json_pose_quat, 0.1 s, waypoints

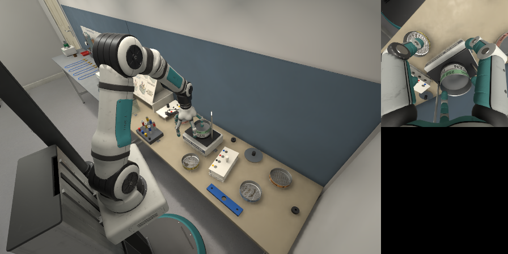R 464 262 991, 0 0 -100, 98 21 0, 133, tips 0 -75 147, 71 -23 147, 44 60 147, -44 61 147, -71 -23 147. Base. Camera 139 -397 1696, 33 64 -69, 85 -53 -9
{"arm": {"position": [0.464, 0.262, 0.991], "rotation": [0.002, 0.627, 0.779, 0.001], "gripper": 0.133, "thumb": [0.000, -0.075, 0.147], "index": [0.071, -0.023, 0.147], "middle": [0.044, 0.060, 0.147], "ring": [-0.044, 0.061, 0.147], "little": [-0.071, -0.023, 0.147]}, "base": [0.000, 0.000, 0.000]}

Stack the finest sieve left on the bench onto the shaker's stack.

{"arm": {"position": [0.433, 0.311, 0.988], "rotation": [-0.001, 0.622, 0.783, -0.003], "gripper": 0.134, "thumb": [0.000, -0.076, 0.147], "ring": [-0.045, 0.061, 0.147]}}
